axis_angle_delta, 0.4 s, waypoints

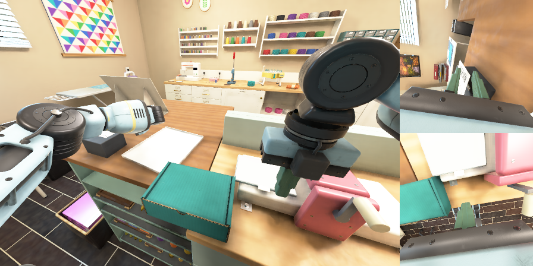R 444 -72 1011, 0 0 -100, 2 -100 0, 0. L 658 561 940, -5 92 -38, 0 -38 -92, 26. Base. Head 18 30. Camera 229 28 1238, 82 27 -50, 31 -95 0

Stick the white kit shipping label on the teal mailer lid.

right position: 0.0 0.0 0.0
left position: 0.0 0.0 0.0; gripper: 0.3
